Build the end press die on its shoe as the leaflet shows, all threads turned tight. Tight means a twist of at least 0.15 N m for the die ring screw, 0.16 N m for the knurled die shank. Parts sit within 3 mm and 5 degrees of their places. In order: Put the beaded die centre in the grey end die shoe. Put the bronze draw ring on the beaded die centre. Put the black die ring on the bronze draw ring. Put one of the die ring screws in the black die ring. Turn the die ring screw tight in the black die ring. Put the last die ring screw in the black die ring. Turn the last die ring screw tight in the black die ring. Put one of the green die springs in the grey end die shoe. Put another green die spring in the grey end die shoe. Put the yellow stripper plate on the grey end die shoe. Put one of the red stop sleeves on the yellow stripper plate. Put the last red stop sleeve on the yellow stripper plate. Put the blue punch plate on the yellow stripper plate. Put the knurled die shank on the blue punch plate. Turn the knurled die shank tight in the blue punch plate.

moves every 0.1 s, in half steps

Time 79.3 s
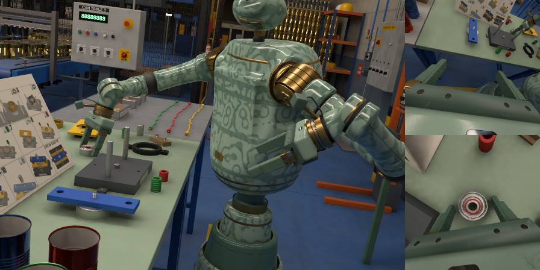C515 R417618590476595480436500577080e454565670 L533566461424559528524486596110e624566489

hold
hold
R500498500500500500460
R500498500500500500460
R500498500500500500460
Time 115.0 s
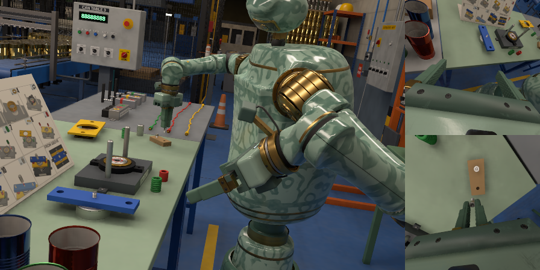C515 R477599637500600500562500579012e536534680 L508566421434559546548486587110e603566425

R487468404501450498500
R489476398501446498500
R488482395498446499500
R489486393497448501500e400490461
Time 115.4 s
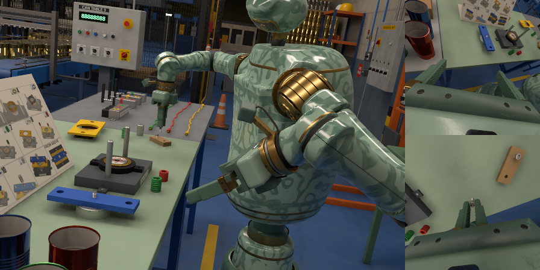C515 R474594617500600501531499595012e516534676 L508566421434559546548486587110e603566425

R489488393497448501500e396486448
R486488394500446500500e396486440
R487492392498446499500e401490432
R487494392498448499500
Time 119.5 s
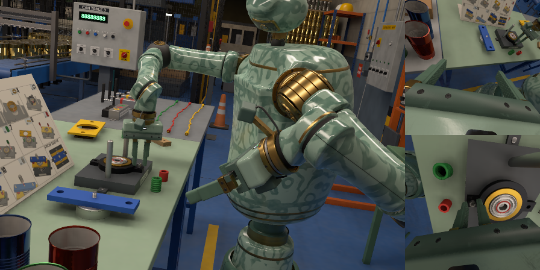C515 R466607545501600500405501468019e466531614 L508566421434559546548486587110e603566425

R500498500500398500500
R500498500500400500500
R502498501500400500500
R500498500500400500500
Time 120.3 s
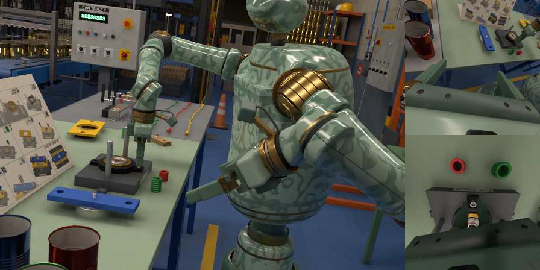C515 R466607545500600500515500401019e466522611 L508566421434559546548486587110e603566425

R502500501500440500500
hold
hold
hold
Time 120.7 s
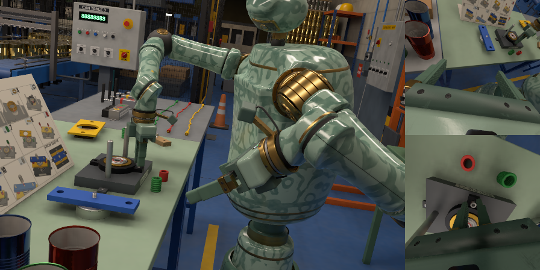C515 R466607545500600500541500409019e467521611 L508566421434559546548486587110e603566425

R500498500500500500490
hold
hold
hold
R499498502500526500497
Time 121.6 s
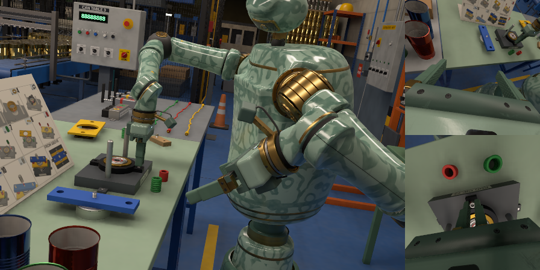C515 R466607544500600500491500400011e466524612 L508566421434559546548486587110e603566425

R498498503500610500500
R498498503500610500500
R498498503500610500500
R498498503500612500500
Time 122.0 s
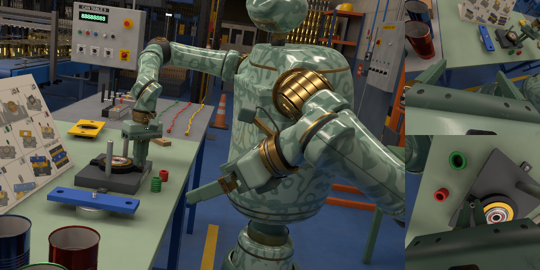C515 R466607544500600500416500446011e466528613 L508566421434559546548486587110e603566425

R500498504500612500500
R500498504500610500500
R500498504501610498500
R500498504503610499500
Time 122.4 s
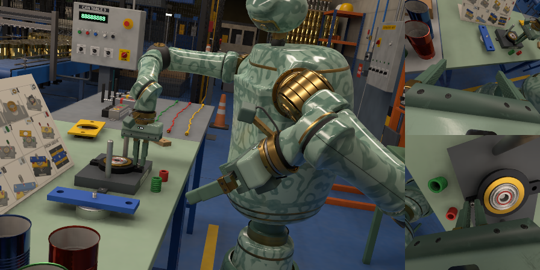C515 R466607544501600499403501523011e466533615 L508566421434559546548486587110e603566425

R500498504502610501500
R500498504500610500500
R500498504500610500500
R500498504500612500500
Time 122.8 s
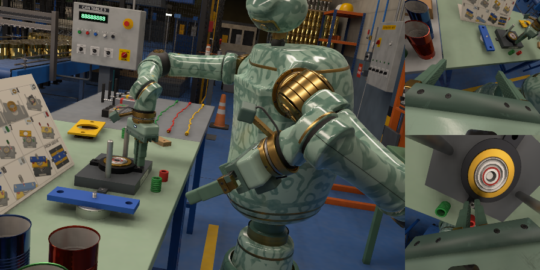C515 R466607544500600500449501586011e467539616 L508566421434559546548486587110e603566425

R500498504500610500500
R501498503501610498500
R501498503501610498500
R501498503500610500500
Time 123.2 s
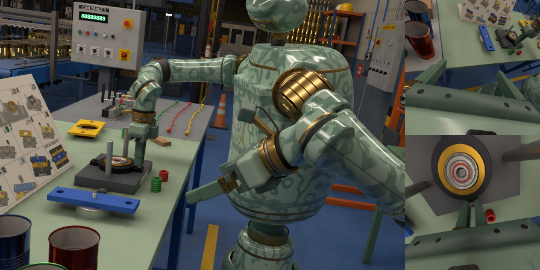C515 R466607544500600500527500596011e467545617 L508566421434559546548486587110e603566425

R499498502502610501500
R499498502500608500500
R499498502500608500500
R499498502500608500500
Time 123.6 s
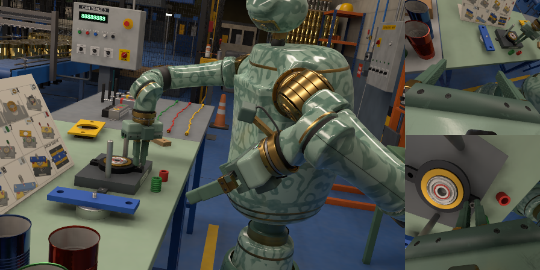C515 R466607544500600500583500555011e469552617 L508566421434559546548486587110e603566425

R499498502500608500500e511540497
R499498502500584500500
R497498501500542500500
hold
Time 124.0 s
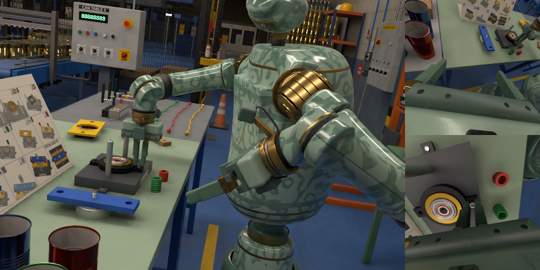C515 R466607544500600500599500490011e470558617 L508566421434559546548486587110e603566425

hold
R497498501500498500508
hold
hold
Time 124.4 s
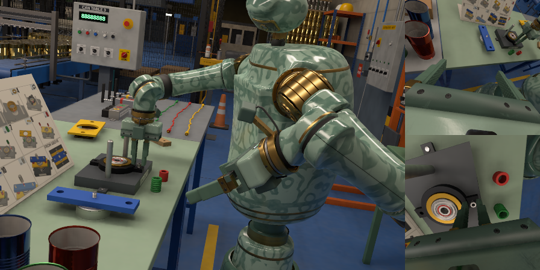C515 R465606544501600500599499489019e470558616 L508566421434559546548486587110e603566425

R502500501
R502500501500492500500
R502500501500456500500
R500500500500416500500
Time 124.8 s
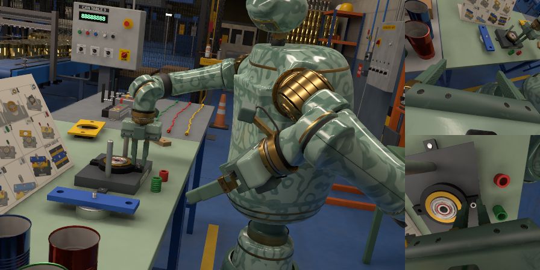C515 R465607544501600500600499496019e470557617 L508566421434559546548486587110e603566425

R500500500500398500500
R500498500500394500500
R502498501500394500500
R502498501500394500500
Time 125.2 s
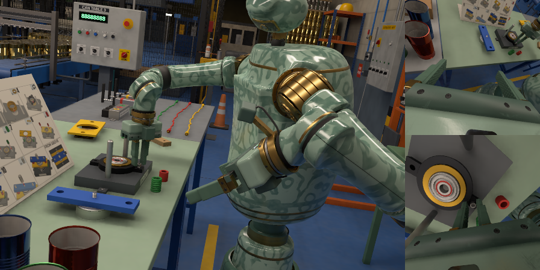C515 R465607544500600501569499572019e468549617 L508566421434559546548486587110e603566425

R500498500500394500500
R500498500500394500500
R500500500498394499500
R502500501498394499500
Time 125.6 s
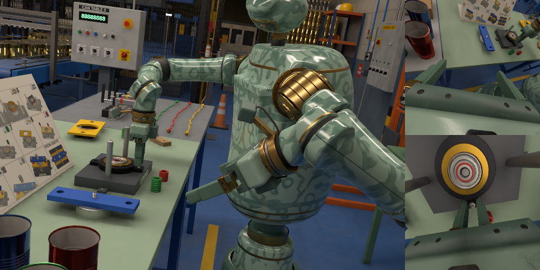C515 R465607544500600500507500600019e467543617 L508566421434559546548486587110e603566425

R502498501500394500500
R500498500500392500500
R500498500500394500500
R500498500500394500500
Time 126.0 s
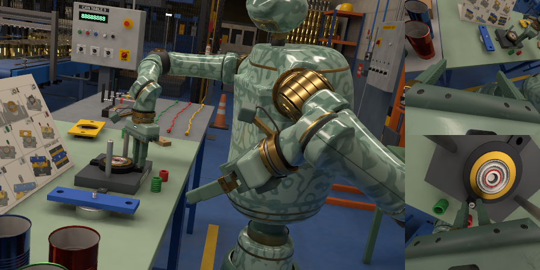C515 R465607545500600500427500568019e466536616 L508566421434559546548486587110e603566425

R500500500500394500500
R500500500500394500500
R500498500500394500500
R502498501500400500500
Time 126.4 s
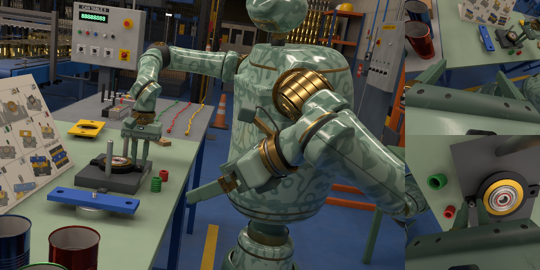C515 R465607544500600500400500496019e466531614 L508566421434559546548486587110e603566425

R502504501500438500500
R500508500498478499500
hold
R500504500500500500500
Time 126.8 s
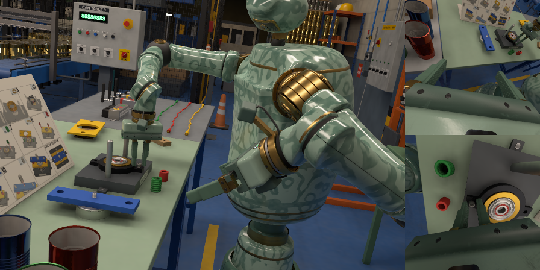C515 R465607545500600500405500468019e466530614 L508566421434559546548486587110e603566425

hold
hold
R500500500
R500498500500494500500
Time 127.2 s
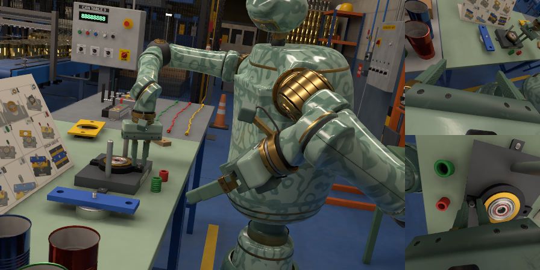C515 R465607545500600500405500467019e466529614 L508566421434559546548486587110e603566425

R500496500500456500500
R503496499500412500500
R503498499500392500500
R500498500500388500500
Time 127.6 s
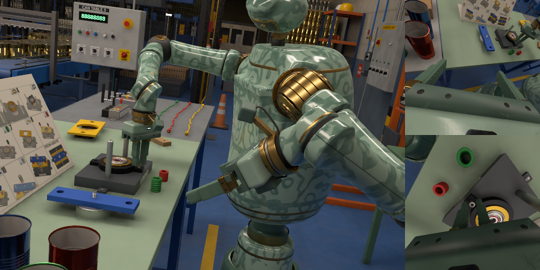C515 R466607544500600500435500424019e466526612 L508566421434559546548486587110e603566425

R500500500500388500500
R500500500500388500500
R502498501500388500500
R502498501500396500500
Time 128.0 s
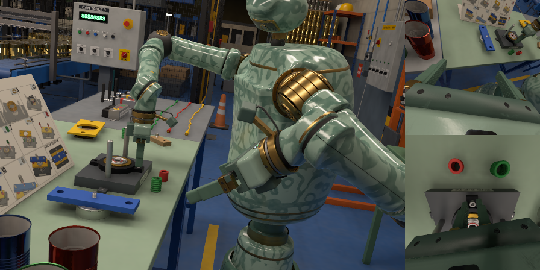C515 R465607544500600500512500401019e466521611 L508566421434559546548486587110e603566425

R500500500500434500500
hold
R500498500500496500500
hold
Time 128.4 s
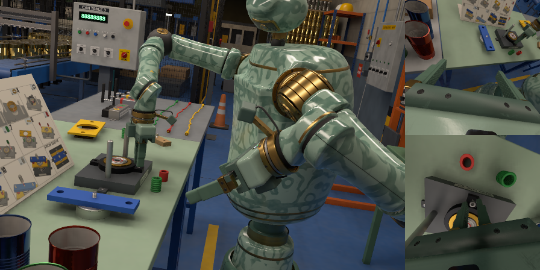C515 R465607544500600500541500409019e467520610 L508566421434559546548486587110e603566425

hold
R502500501500502500490
hold
hold
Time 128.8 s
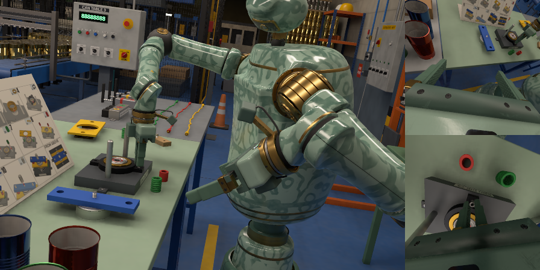C515 R466607544500600500540500409011e467520610 L508566421434559546548486587110e603566425

R499500502
R499500502500506500500
R499500502500544500497
R499500502500586500500
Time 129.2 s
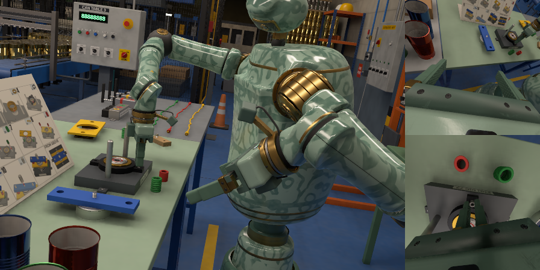C515 R466607544500600500519500402011e466521610 L508566421434559546548486587110e603566425

R499500502500604500500
R500500500500608500500
R500500500500608500500
R500500500500608500500
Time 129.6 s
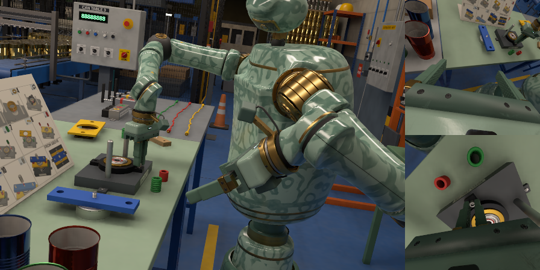C515 R466607544500600500452500413011e466525612 L508566421434559546548486587110e603566425

R500500500500608500500
R500500500500608500500
R500500500500608500500
R498500499500608500500
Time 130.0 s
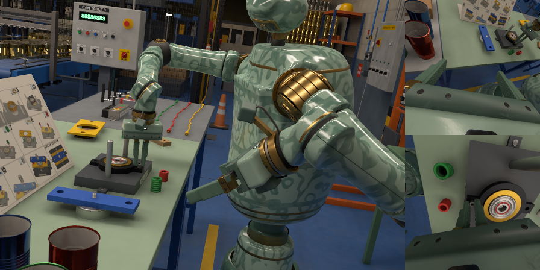C515 R466607544500600501403500474011e466529613 L508566421434559546548486587110e603566425

R498500499500608500500e500532507
R498500499499608502500
R498500499499608502500
R498500499499608502500
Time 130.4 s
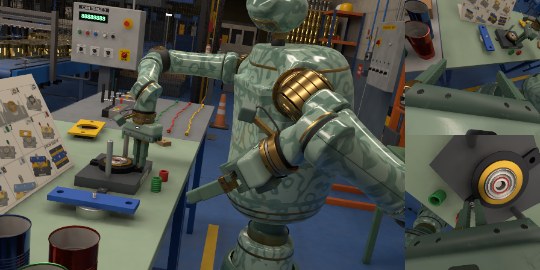C515 R466607544500600501420500560011e466535615 L508566421434559546548486587110e603566425

R498500499499608502500
R498500499499608502500
R498500499500608500500
R497500498500608500500
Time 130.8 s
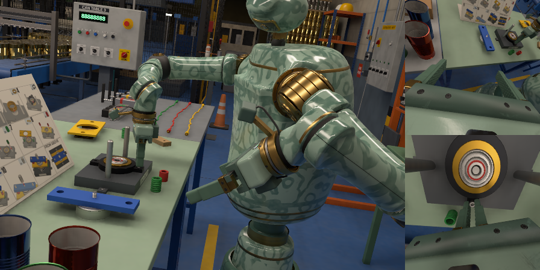C515 R466607544501600501488499599011e467541616 L508566421434559546548486587110e603566425

R498500499499608502500
R498500499499608502500
R497500501499608502500
R497500501499608502500
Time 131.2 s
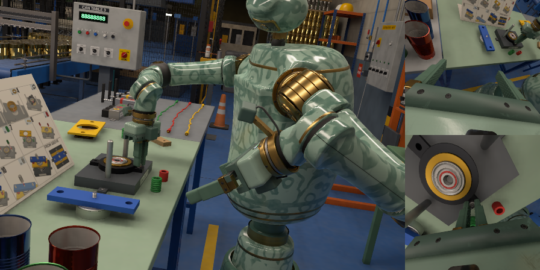C515 R466607544500600500563500577011e468548617 L508566421434559546548486587110e603566425

R497500501500608500500
R498500499500608500500
R498500499499608502500
R498500499499602502500
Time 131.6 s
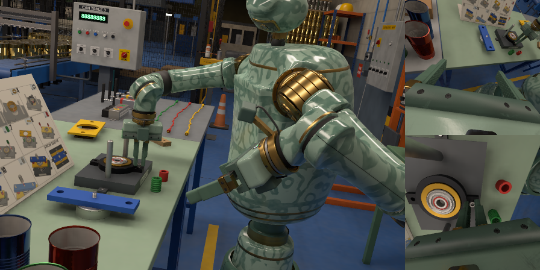C515 R466607544500600500600500509011e469555616 L508566421434559546548486587110e603566425

R497500501500564500500
hold
hold
R498500499499500502500
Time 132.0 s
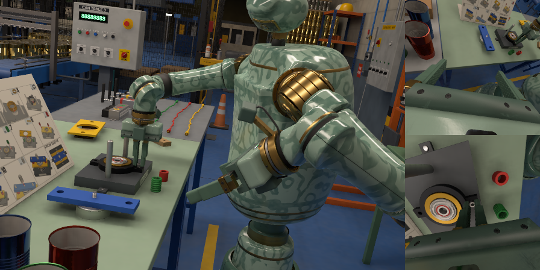C515 R466607544501600500599499489011e470557616 L508566421434559546548486587110e603566425

hold
hold
R499500502500498500508
hold
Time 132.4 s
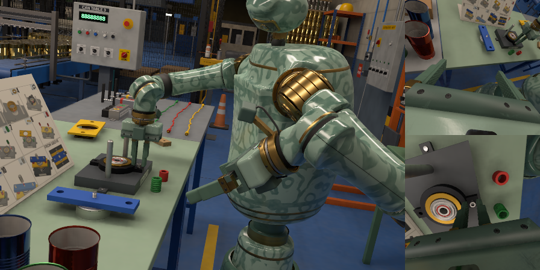C515 R466607544500600500599500489019e470557616 L508566421434559546548486587110e603566425

R500500500
hold
R503500499500492500500
R500500500500454500500
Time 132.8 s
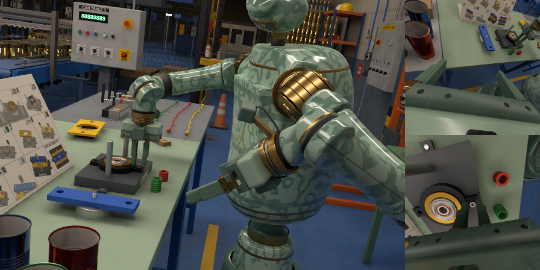C515 R466607544501600500600499495019e470557616 L508566421434559546548486587110e603566425

R500500500500414500500
R500498500500396500500
R502498501500392500500
R502500501500392500500
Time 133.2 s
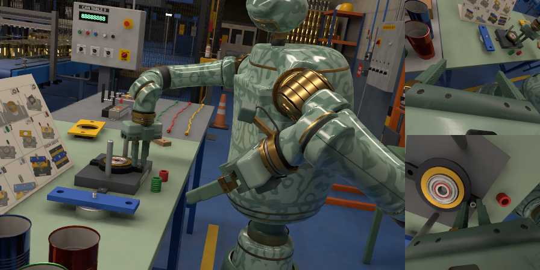C515 R466607544500600500575500566019e468551616 L508566421434559546548486587110e603566425

R500500500500392500500
R500498500500392500500
R500498500500392500500
R502498501500392500500
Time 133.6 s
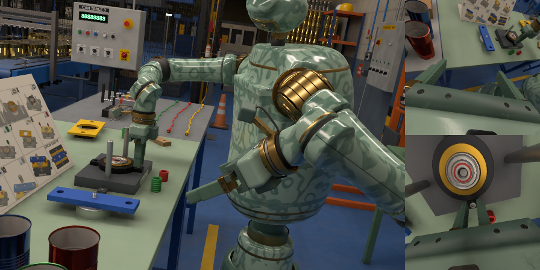C515 R465607544500600500515500599019e467544616 L508566421434559546548486587110e603566425

R502498501500392500500
R500500500500392500500
R500500500500392500500
R500498500501392498500
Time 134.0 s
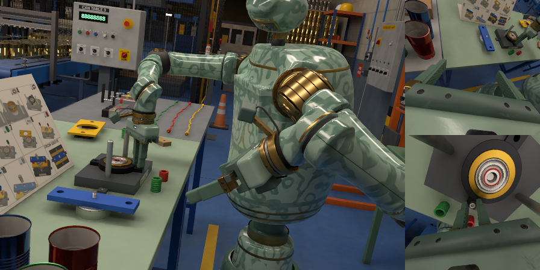C515 R465607544500600500431500572019e466537615 L508566421434559546548486587110e603566425

R500498500501392498500
R500498500500392500500
R501500503498392499500
R501500503498392499500
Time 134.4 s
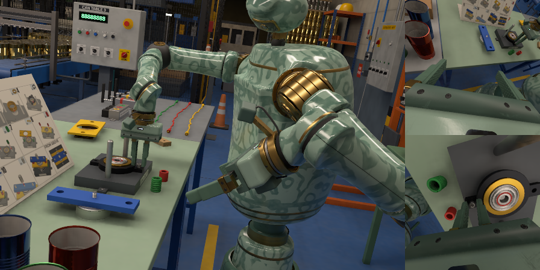C515 R465607544501600500400501500019e466531614 L508566421434559546548486587110e603566425

R500498500500392500500
R500500500500392500500
R500498500500392500500
R502498501500392500500
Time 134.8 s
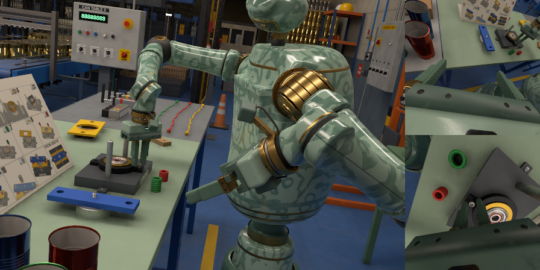C515 R465607544500600500424500435019e466526612 L508566421434559546548486587110e603566425

R502500501500392500500
R500498500500392500500
R500498500500392500500
R500498500500392500500
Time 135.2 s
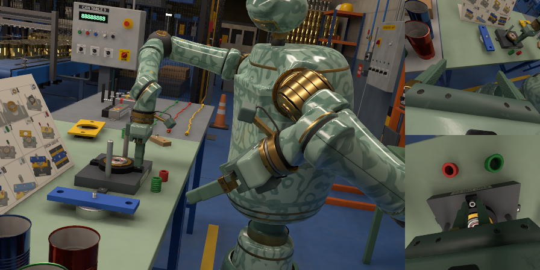C515 R465607544500600500504500400019e466522611 L508566421434559546548486587110e603566425

R502500501500400500500
R500500500500438500500
R500500500500476500500
hold
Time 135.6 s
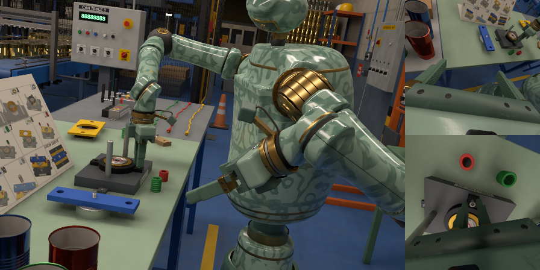C515 R465607544500600500541500409019e467520610 L508566421434559546548486587110e603566425

hold
R502498501500502500490
hold
hold
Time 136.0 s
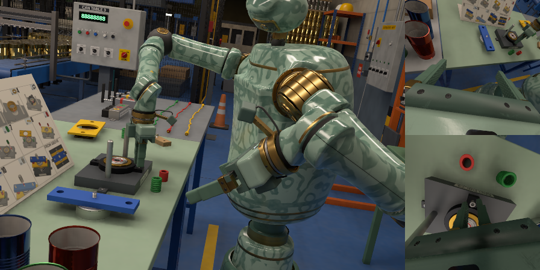C515 R466607544500600500541500409019e467520610 L508566421434559546548486587110e603566425

hold
hold
R499500502
R499500502500508500500
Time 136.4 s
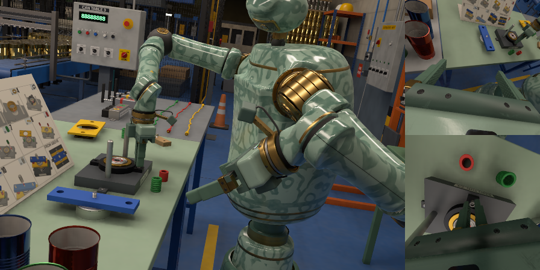C515 R466607544500600500540500408011e467520610 L508566421434559546548486587110e603566425

R499500502500544500497
R499500502500584500506
R499500502500604500500
R499500502500608500500
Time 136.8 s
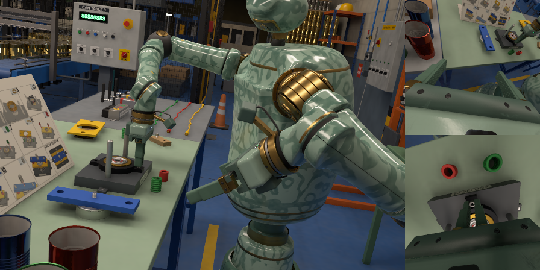C515 R466607544500600500480500402011e466522611 L508566421434559546548486587110e603566425

R500500500500608500500e498524511
R500500500500608500500
R500500500500608500500
R500500500500608500500
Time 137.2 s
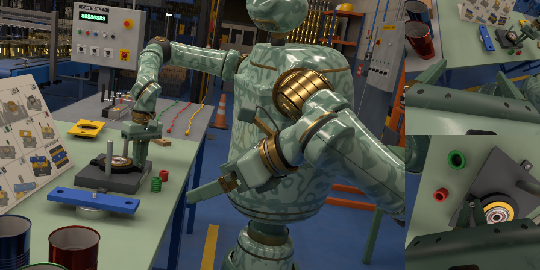C515 R466607544500600500415501447011e466527613 L508566421434559546548486587110e603566425

R498500499500608500500
R498500499500608500500
R498500499499608502500
R498498499499608502500
